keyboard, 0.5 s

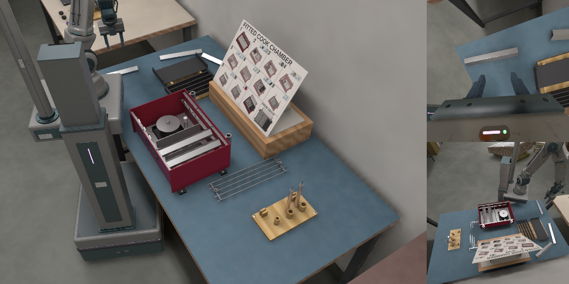R -467 1069 1606, 0 100 0, 95 -1 30, 56. Base. Camera 1252, 0 74 68, 100 0 0

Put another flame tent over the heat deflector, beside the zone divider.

> d119 f16 w23 q9
